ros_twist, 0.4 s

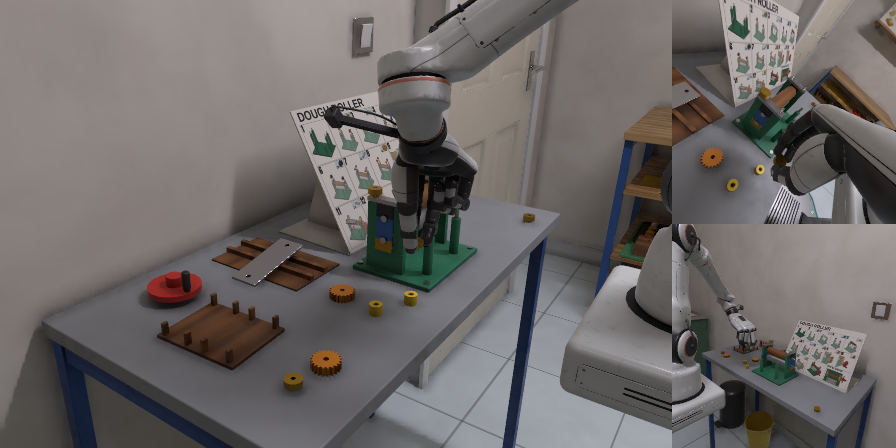R 444 107 124, 0 1 -100, 20 -98 -1, 14, tips 23 48 176, 34 84 178, 8 83 177, -14 58 81, -31 58 74. Base. Camera 51 881 496, 54 -76 -38, -81 -58 1

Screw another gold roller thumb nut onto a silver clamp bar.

twist: {linear: {x: 0.109, y: -0.118, z: 0.158}, angular: {x: 0.02, y: -0.01, z: 0.07}}
gripper: {position: 0.000}
thumb: {thumb_x: 0.000, thumb_y: 0.000, thumb_z: 0.000}
index: {index_x: 0.000, index_y: 0.000, index_z: 0.000}
middle: {middle_x: 0.000, middle_y: 0.000, middle_z: 0.000}
ring: {ring_x: 0.001, ring_y: 0.004, ring_z: -0.003}
little: {little_x: -0.001, little_y: 0.002, little_z: -0.002}
cmd_vel: {linear: {x: 0.000, y: 0.000}, angular: {z: 0.000}}
